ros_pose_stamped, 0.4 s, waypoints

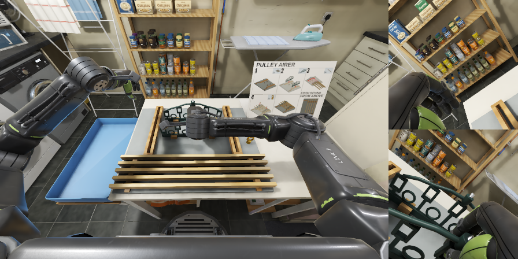R 497 8 112, 28 0 -96, 96 2 28, 0, tips 15 42 123, 20 52 124, 4 52 125, -12 48 122, -28 51 110. L 574 250 224, 28 -1 -96, -96 0 -28, 34, tips 15 -22 124, 21 -71 125, 4 -71 126, -12 -72 122, -27 -74 109. Base. Head 0 50. Camera 102 1 545, 64 0 -77, 0 -100 0
right_pose: {position: {x: 0.4968, y: 0.0081, z: 0.1122}, orientation: {x: 0.694, y: 0.707, z: 0.098, w: 0.099}}
right_gripper: {position: 0.0000}
right_thumb: {thumb_x: 0.0148, thumb_y: 0.0424, thumb_z: 0.1231}
right_index: {index_x: 0.0203, index_y: 0.0518, index_z: 0.1239}
right_middle: {middle_x: 0.0037, middle_y: 0.0517, middle_z: 0.1255}
right_ring: {ring_x: -0.0125, ring_y: 0.0475, ring_z: 0.1220}
right_little: {little_x: -0.0282, little_y: 0.0514, little_z: 0.1096}
left_pose: {position: {x: 0.5739, y: 0.2500, z: 0.2240}, orientation: {x: -0.699, y: 0.701, z: -0.102, w: 0.099}}
left_gripper: {position: 0.0338}
left_thumb: {thumb_x: 0.0152, thumb_y: -0.0221, thumb_z: 0.1240}
left_index: {index_x: 0.0209, index_y: -0.0708, index_z: 0.1251}
left_middle: {middle_x: 0.0041, middle_y: -0.0711, middle_z: 0.1258}
left_ring: {ring_x: -0.0124, ring_y: -0.0716, ring_z: 0.1217}
left_little: {little_x: -0.0273, little_y: -0.0742, little_z: 0.1094}
base: {forward: 0.0000, left: 0.0000, turn_left: 0.000}
head: {pan: -0.001, tilt: 0.870}

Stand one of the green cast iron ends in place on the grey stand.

right_pose: {position: {x: 0.4966, y: 0.0069, z: 0.1428}, orientation: {x: 0.696, y: 0.705, z: 0.098, w: 0.098}}
right_gripper: {position: 0.0002}
right_thumb: {thumb_x: 0.0169, thumb_y: 0.0581, thumb_z: 0.1168}
right_index: {index_x: 0.0200, index_y: 0.0450, index_z: 0.1210}
right_middle: {middle_x: 0.0044, middle_y: 0.0441, middle_z: 0.1217}
right_ring: {ring_x: -0.0125, ring_y: 0.0483, ring_z: 0.1220}
right_little: {little_x: -0.0277, little_y: 0.0491, little_z: 0.1089}
left_pose: {position: {x: 0.5734, y: 0.2500, z: 0.2243}, orientation: {x: -0.699, y: 0.701, z: -0.102, w: 0.099}}
left_gripper: {position: 0.0342}
left_thumb: {thumb_x: 0.0153, thumb_y: -0.0218, thumb_z: 0.1240}
left_index: {index_x: 0.0209, index_y: -0.0710, index_z: 0.1251}
left_middle: {middle_x: 0.0041, middle_y: -0.0710, middle_z: 0.1259}
left_little: {little_x: -0.0273, little_y: -0.0741, little_z: 0.1094}
base: {forward: 0.0000, left: 0.0001, turn_left: 0.000}
